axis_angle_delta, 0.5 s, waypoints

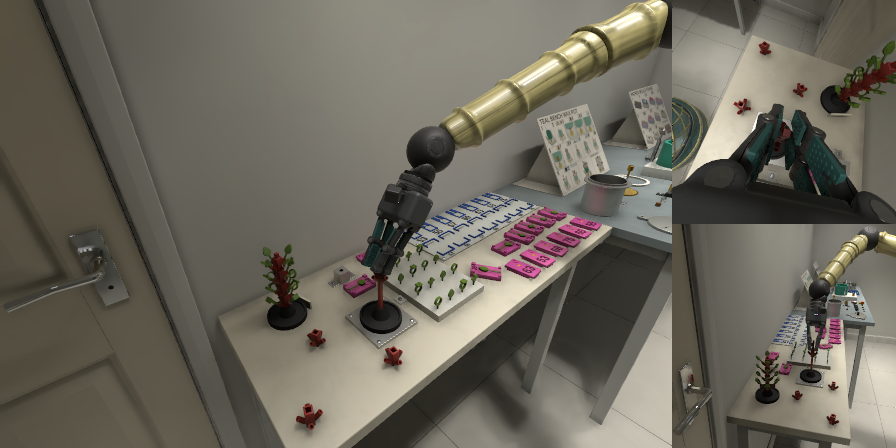R 768 114 155, 1 57 -82, 100 -3 0, 14. Camera 400 473 506, 72 -52 -46, -61 -79 -7

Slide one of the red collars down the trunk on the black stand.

position: -0.1 0.0 -6.2; rotation: 0.19 -0.57 -0.80 0.2; gripper: 0.0
